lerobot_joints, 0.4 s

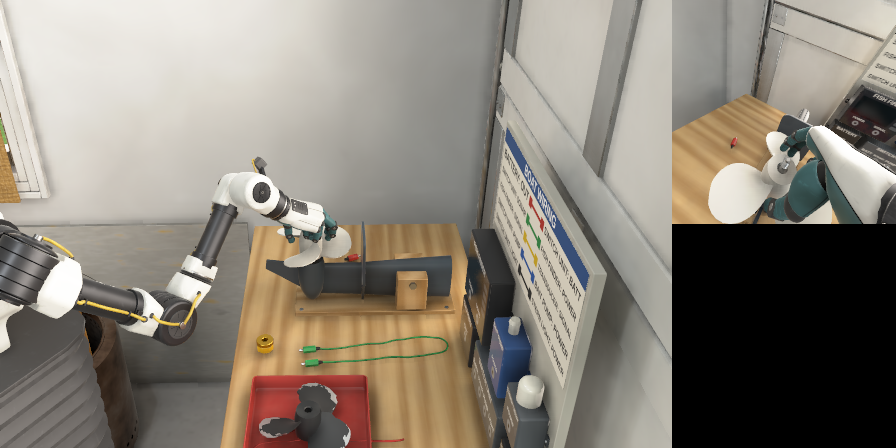R joints 42 11 94 -10 -92 49, 616 -351 1011, 31 14 -94, 63 -77 9, 68, tips 15 6 124, 24 89 126, 6 89 126, -10 40 59, -22 40 55. Torso joints 322. Base. Camera -477 -1125 1872, 71 46 -53, 54 -84 -1
{"j1.pos": 42.1, "j2.pos": 11.2, "j3.pos": 94.5, "j4.pos": -9.6, "j5.pos": -91.7, "j6.pos": 48.6, "grip.pos": 71, "thumb_x.pos": 14.5, "thumb_y.pos": 5.9, "thumb_z.pos": 124.3, "index_x.pos": 23.7, "index_y.pos": 89.0, "index_z.pos": 125.5, "middle_x.pos": 5.8, "middle_y.pos": 88.6, "middle_z.pos": 125.6, "ring_x.pos": -9.8, "ring_y.pos": 40.4, "ring_z.pos": 59.2, "little_x.pos": -21.6, "little_y.pos": 40.2, "little_z.pos": 54.6, "t1.pos": 322.4, "forward.pos": 0.0, "left.pos": 0.0, "turn_left.pos": 0.0}

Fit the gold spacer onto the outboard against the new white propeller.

{"j1.pos": 47.5, "j2.pos": 11.1, "j3.pos": 95.0, "j4.pos": -9.7, "j5.pos": -97.3, "j6.pos": 46.6, "grip.pos": 66, "thumb_x.pos": 15.3, "thumb_y.pos": 7.7, "thumb_z.pos": 124.1, "index_x.pos": 23.2, "index_y.pos": 85.4, "index_z.pos": 125.6, "middle_x.pos": 6.6, "middle_y.pos": 86.0, "middle_z.pos": 125.7, "ring_x.pos": -9.8, "ring_y.pos": 42.0, "ring_z.pos": 64.4, "little_x.pos": -20.6, "little_y.pos": 38.2, "little_z.pos": 57.6, "t1.pos": 322.4, "forward.pos": 0.2, "left.pos": -0.1, "turn_left.pos": 0.0}
